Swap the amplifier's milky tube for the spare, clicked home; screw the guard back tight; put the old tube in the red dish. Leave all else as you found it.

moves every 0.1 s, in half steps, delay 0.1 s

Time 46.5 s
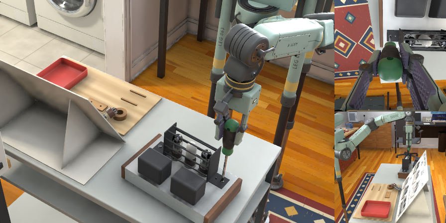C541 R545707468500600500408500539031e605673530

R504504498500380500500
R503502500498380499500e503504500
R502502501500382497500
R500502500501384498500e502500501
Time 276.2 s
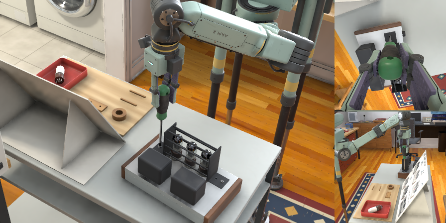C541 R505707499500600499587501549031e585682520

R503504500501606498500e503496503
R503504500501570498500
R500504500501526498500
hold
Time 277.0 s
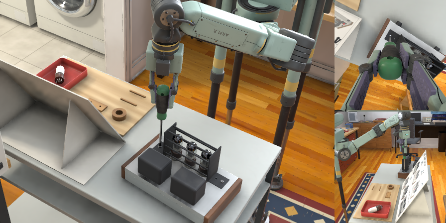C541 R505707499500600500596500472031e585682520

hold
R500502500501508498500
hold
hold
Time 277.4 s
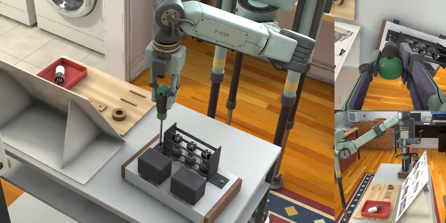C541 R505707499500600500594500465031e585682520

R500502500500496500500
R500500500501490498500
R499486502
R497472503500502500500
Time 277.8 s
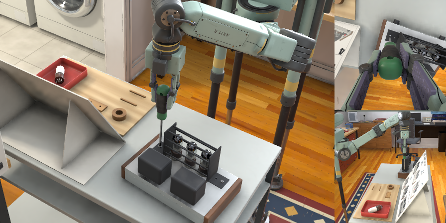C541 R505706499500600500595500469031e585681520

R494462510
R486462522500498500500
R471468543501484498500
R455478565500472500500
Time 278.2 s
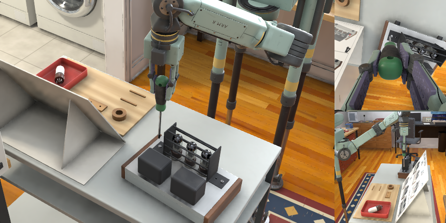C541 R503699503500600500595500470031e581677522

R447492578502464501500
R443502583503460500500e466474515
R441510581506458500500e463476516
R440516586506456502500e460484513
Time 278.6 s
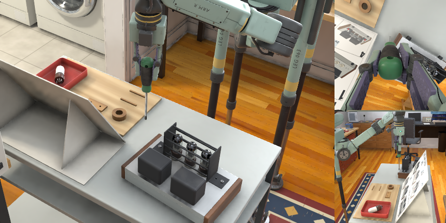C541 R491698519501600501600500497031e573671526

R441518584506456502500e455508501
R443518583507456501500e453510499
R443520585509456502500e452514498
R446522588509454505500e454518498
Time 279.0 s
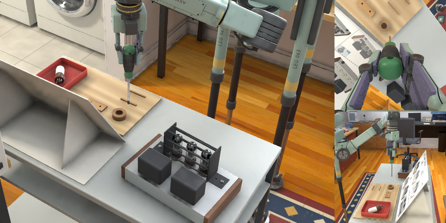C541 R479702538499600505595499530031e562672526

R449526588510452506500e457528495
R451530585510454506500e461528496
R454532587511454509500e463530494
R457534590511454509500e465530494
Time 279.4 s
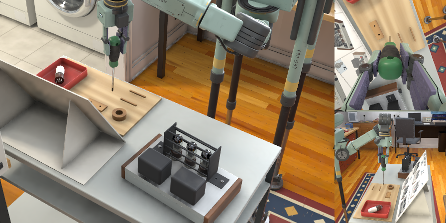C541 R467708557492599511579500561031e553678526

R463532587511456512500e465534494
R468532578509460511500e469532497
R476524559508472509500e480518499
R485518540505480507500e489506501
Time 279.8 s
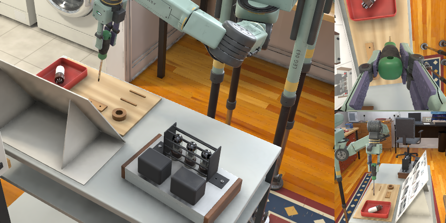C541 R459715576480597513556500583031e546683525

R494508519
hold
R500500500502500501500
hold
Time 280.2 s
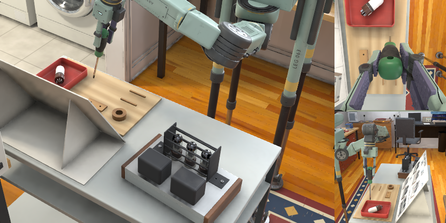C541 R458716578478597513552500585031e546684525

hold
R500510497500500500509
R501520496
R515522486498500499500
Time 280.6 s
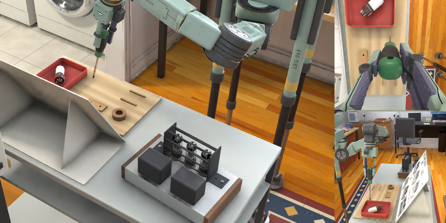C541 R458719578478597514552500585032e546685524

R532518478498500496500
R545526472498500496500
R546532471497500495500
R543534471497500495500
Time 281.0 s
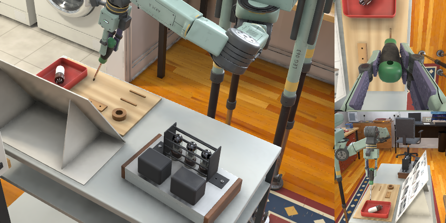C541 R467724573480597512552500585032e554687521

R542536473497500495500
R541542474498500496500
R538546477498500496500
R533548480498500496500
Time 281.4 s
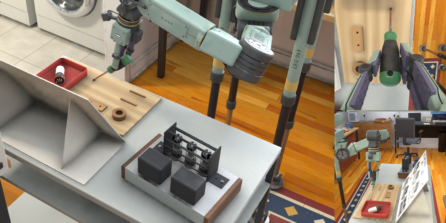C541 R476733567482598510552500585032e563692517

R528550482497500495500
R524554484497500495500
R522554487498500496500
R516552490498500496500
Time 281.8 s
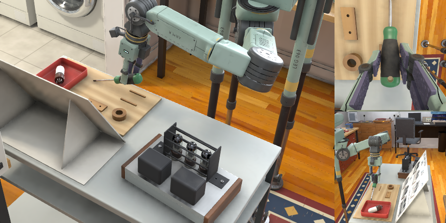C541 R481744564486599509552500585032e568697515

R511546493498500496500
R508540494
R507534495497500497500
R504518498
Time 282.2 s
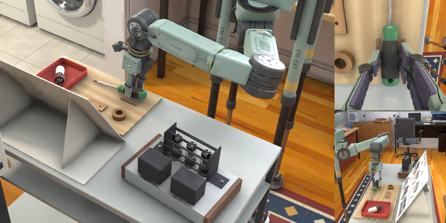C541 R483753562487599508552500585032e569700514

hold
R500504500
hold
R500504500501500498512
hold
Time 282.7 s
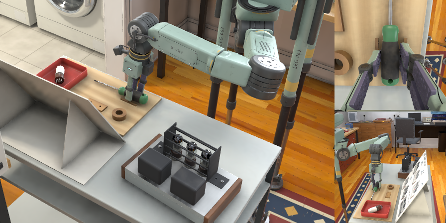C541 R483754562488599507552501585032e569700514

hold
hold
R500496500
R500476500
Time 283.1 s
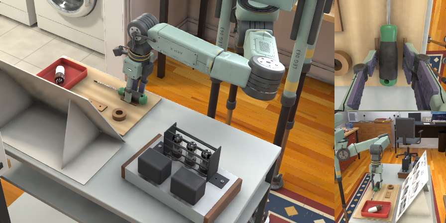C541 R483754562489599507552500585044e569700514

R502452501
R506424505502500504500
R515404510503500505536
R527398518505500510500
